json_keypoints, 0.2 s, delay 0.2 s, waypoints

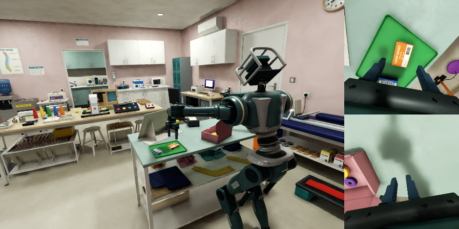R 523 -234 142, -13 -5 -99, 34 -94 0, 22. L 445 429 101, 0 0 -100, -95 -30 0, 75. Base. Camera -675 944 609, 88 -41 -26, -43 -90 -5
{"right": {"points": [538.3, -229.0, 261.0, 515.5, -214.9, 142.2, 529.7, -254.0, 142.1]}, "left": {"points": [445.0, 428.8, 221.2, 399.6, 414.8, 101.2, 490.4, 443.3, 101.2]}, "base": [0.0, 0.0, 0.000]}

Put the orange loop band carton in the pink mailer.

{"right": {"points": [538.4, -229.0, 261.0, 515.6, -214.9, 142.2, 529.8, -254.0, 142.2]}, "left": {"points": [443.7, 427.5, 221.2, 396.4, 413.4, 101.1, 491.1, 442.9, 101.4]}}
